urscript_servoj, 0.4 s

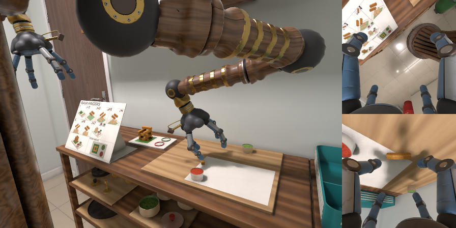R joints 55 84 -110 126 58 -102 104, 552 -331 86, 13 -45 -88, 85 -41 33, 124, tips 0 -72 179, 73 0 179, 0 72 179, -72 0 179. L joints 83 92 -54 147 120 -96 145, 367 281 404, 9 -16 -98, -25 -96 14, 195, tips 0 110 179, 110 0 179, 0 -110 179, -110 0 179. Torso joints 325. Camera -201 -402 411, 93 29 -23, 28 -96 -6
servoj([0.9556, 1.4584, -1.9264, 2.2008, 1.0105, -1.7731, 1.8105]) # right
rq_move(93) # right
set_thumb([0.000, -0.072, 0.179]) # right
set_index([0.073, 0.000, 0.179]) # right
set_middle([0.000, 0.072, 0.179]) # right
set_ring([-0.072, 0.000, 0.179]) # right
servoj([1.4489, 1.6127, -0.9466, 2.5681, 2.0996, -1.6688, 2.5367]) # left
rq_move(0) # left
set_thumb([0.000, 0.110, 0.179]) # left
set_index([0.110, 0.000, 0.179]) # left
set_middle([0.000, -0.110, 0.179]) # left
set_ring([-0.110, 0.000, 0.179]) # left
set_torso([0.325])

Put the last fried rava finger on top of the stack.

servoj([0.9300, 1.4755, -2.0085, 2.1726, 0.9837, -1.6986, 1.8387]) # right
rq_move(124) # right
set_thumb([0.000, -0.059, 0.179]) # right
set_index([0.060, 0.000, 0.179]) # right
set_middle([0.000, 0.059, 0.179]) # right
set_ring([-0.059, 0.000, 0.179]) # right
servoj([1.4486, 1.6144, -0.9438, 2.5670, 2.1024, -1.6693, 2.5370]) # left
set_torso([0.324])
